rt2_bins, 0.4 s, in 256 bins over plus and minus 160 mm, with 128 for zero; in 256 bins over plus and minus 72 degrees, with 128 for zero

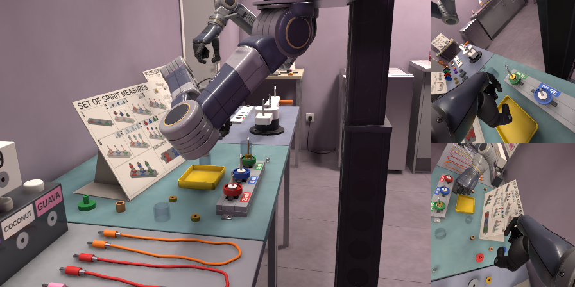R 393 -270 313, 0 0 -100, 50 86 0, 17, tips 17 24 106, 17 70 107, 6 44 74, -10 40 66, -21 39 60. L 281 41 127, -10 4 -99, 40 92 0, 18, tips 17 -24 107, 17 -70 107, 7 -43 74, -10 -40 66, -21 -39 60. Base. Camera -16 1117 447, 26 -92 -28, -96 -26 -4

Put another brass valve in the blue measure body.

0 128 128 128 128 128 128 208 128 128 128 128 128 128 128 128 128 128 128 128 128 128 128 161 186 94 128 127 127 209 128 128 128 128 128 128 128 128 128 128 128 128 128 128 128 128 128 128
